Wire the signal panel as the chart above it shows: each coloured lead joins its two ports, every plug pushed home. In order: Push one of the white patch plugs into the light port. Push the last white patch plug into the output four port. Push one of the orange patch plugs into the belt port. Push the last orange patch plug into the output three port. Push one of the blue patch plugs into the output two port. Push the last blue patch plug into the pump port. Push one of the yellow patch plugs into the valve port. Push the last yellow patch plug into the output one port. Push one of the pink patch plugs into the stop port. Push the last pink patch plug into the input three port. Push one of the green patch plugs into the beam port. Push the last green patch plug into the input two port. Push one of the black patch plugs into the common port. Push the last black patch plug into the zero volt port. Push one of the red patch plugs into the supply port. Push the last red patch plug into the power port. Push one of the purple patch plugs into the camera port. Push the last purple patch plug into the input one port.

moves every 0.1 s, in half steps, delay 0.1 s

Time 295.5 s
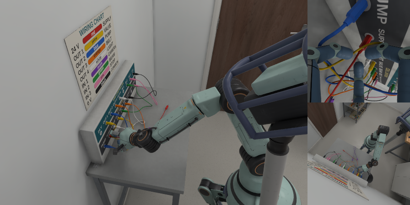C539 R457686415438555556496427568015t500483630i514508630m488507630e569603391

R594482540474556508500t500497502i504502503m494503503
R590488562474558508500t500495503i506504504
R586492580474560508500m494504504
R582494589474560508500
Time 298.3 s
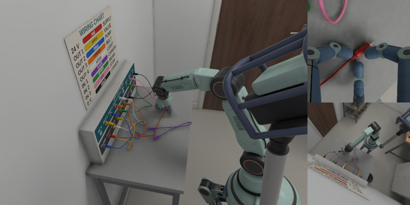C539 R517704486515592536598481509022t500481632i516510632m484509633e568609413

R501518498i497498501
Rm504497500
Rt500504500i497499502m504498501
R500516500t500499500m504498500
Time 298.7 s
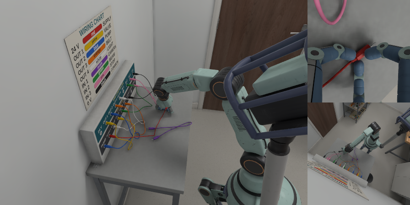C539 R517705486515592537598481509015t500486632i517510631m489507632e568609413

Rm501499500
Rt500501499i499500501m501499499
R500512500t500504498i496498499m504497496
R501510503t500507497i493496498m507495495
R501502503i492496498m508495495
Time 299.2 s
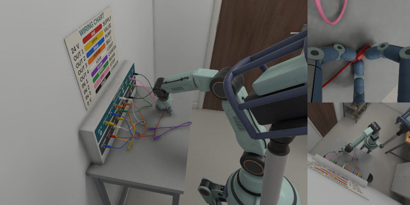C539 R517705486515592537598481509013t500487632i517510630m490506632e568609413

R503496504498502499500i493496498
R504482506t500506496i496498500m508494494
R502468505i500500502
R500454500t500504497i502501503m505494495
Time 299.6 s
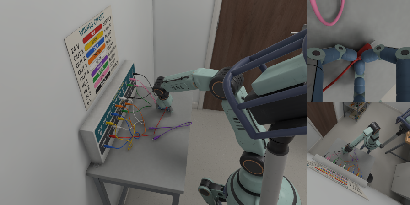C539 R517702487515592536598481508008t500488632i512507628m492507632e569608413

R500450500
R500466500
Ri500500501
hold
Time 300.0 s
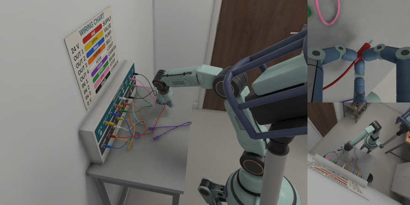C539 R517694487515592536598481508009t500488632i513508630m492506632e570607412

hold
R495468482504486502500
R490434460505470503500
R485424429509456504500t500505497i498500499m504493495
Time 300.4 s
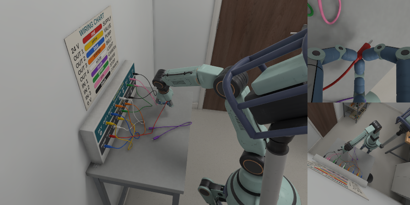C539 R516689484512592538597481515009t500488632i513508631m492506632e575603407

R476430407511446505500
R471438393511444505500m505492495
R467448387509448504500t500507496i496497497m508495494
R464458385509450504500i495497497
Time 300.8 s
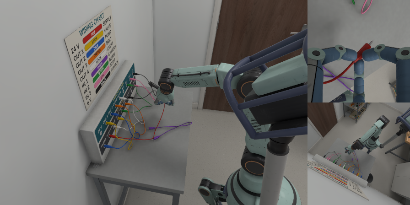C539 R510675464492588547585482550008t500488632i513508630m491505632e592596394

R459464385508450506500
R455470386508450506500m508494494
R450474386507452503500t500507496m509494493
R445480388507452503500
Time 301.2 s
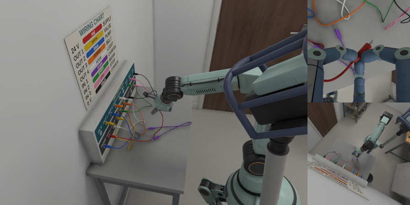C539 R500667438471584546561479576006t500489633i511507628m492506633e602594392

R439484389508450506500
R433488393508448506500
R424492400508448506500
R409498411508446506500
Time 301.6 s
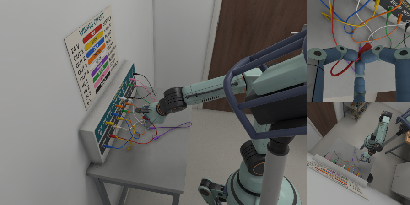C539 R486663414452579538530474592006t500490633i510506628m492507633e600595395

R399504423508446506500
R391510446508450506500
R392512471508456506500
R413512492505472504500
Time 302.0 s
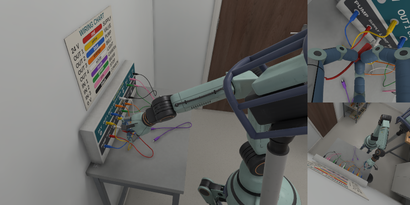C539 R464664399438575522495468595006t500490633i510506628m492507633e585597393

R441508503501488503500
R469504505
Rt500506496i498499501m508493494
Rt500505497i499499502m507494495
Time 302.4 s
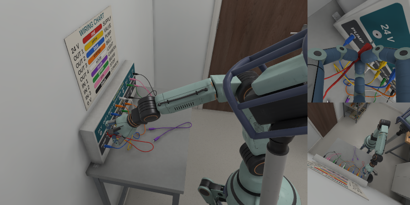C539 R453665399436574517487467593006t500490633i510506628m492507633e578600393

hold
Rt500506496i499499501
hold
hold
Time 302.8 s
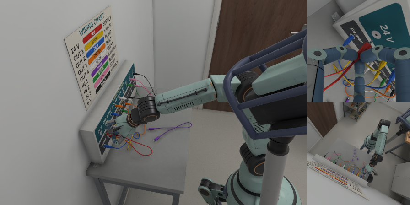C539 R453665399435574517487467593006t500489634i510506629m492506634e579599393

hold
hold
hold
hold
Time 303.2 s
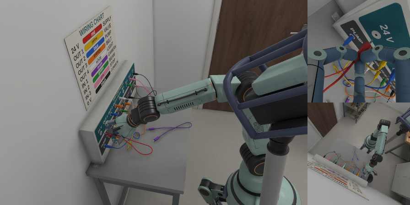C539 R453665399435574517487467593006t500489634i510506629m492506634e579600393

R489496499500500496500
R478494499499500493500
R482500500499500493500
R493504506
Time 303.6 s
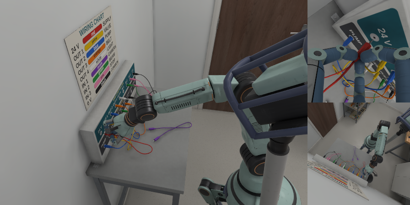C539 R450665399438576517486468594006t500489634i510506629m492506634e574601393

R497506505
R497506505
R494502504
R491498500
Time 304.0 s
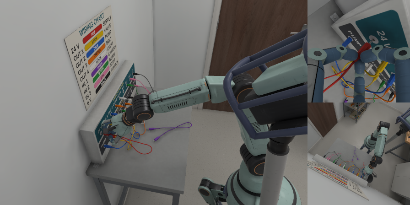C539 R450666400439577517486468594006t500489634i510506629m492506634e573602393

R492498498
R494500499
Rt500507495i498498500m509493493
Rt500508495i497498499m510493492
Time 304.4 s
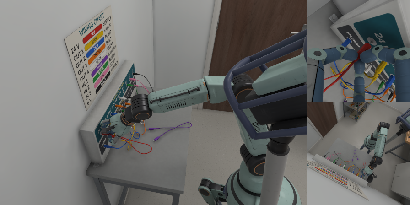C539 R449665400439577517486468594006t500489634i510506629m492506634e573602393

hold
hold
R497500501t500509494
R495500502499500502500
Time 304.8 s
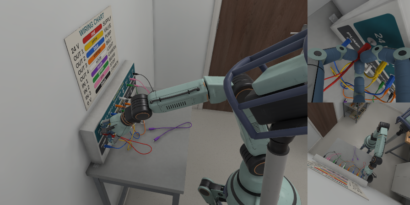C539 R449665400439577517486468594006t500489634i510506629m492506634e573602393

R490500502502500505500
R483500503502500510500
R480500504503500512500
R478500505503500512500
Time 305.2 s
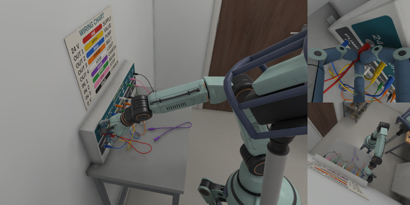C539 R447665400435574518487466593005t500489634i509506628m491506634e573602393

R475502506502500510500
R479500503
R479500503501500503500
R486500502
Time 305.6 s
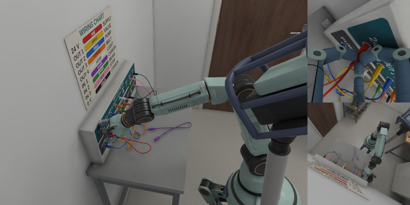C539 R446665401432570519489464593005t500489633i509505628m491505634e573602393

R500500500
R507500499
R505502498
Rt500507495m509492493
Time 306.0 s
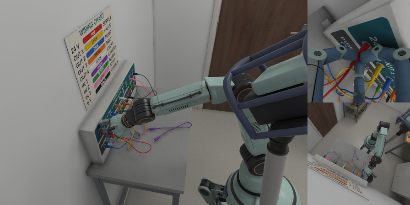C539 R446665401431570519489464593006t500490634i510506629m492507634e574601393

Ri498498499m508492493
Ri498499500m508493493
Rt500506495i499499500
Rt500501497i502501502m502497496
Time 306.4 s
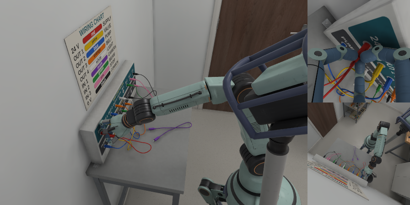C539 R446665401431570519489464593006t500490634i510506629m492507634e574601393

Rt500494499i505503503m495501498
Rt500491500i506503503m492503498
Rt500492500i506503503m491503500
Rt500496500i503501502
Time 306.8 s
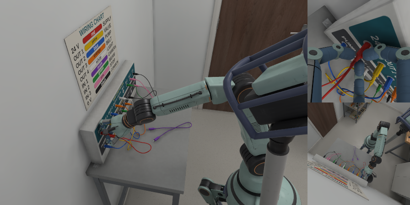C539 R447665400431570519489464593019t500481633i515509632m485509632e574601393

Ri501501501m498501501
hold
R502500501t500501500
R504500500
R512496499
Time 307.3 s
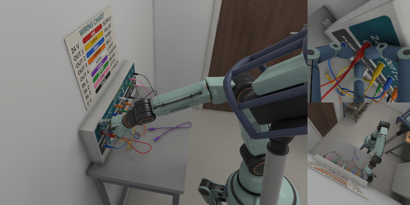C539 R447665401431570519489464593022t500481633i516510633m483510633e575601393

R524492496
R549488499499496497500
R577486510499492493500
R596492526499490488500
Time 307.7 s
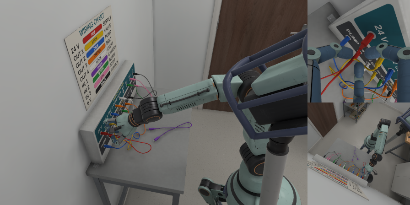C539 R458663401432571517486465592022t500481633i516510633m483510633e585597394

R598504542499488484500
R588516553499488484500
R578524559499488484500
R569528564499490484500
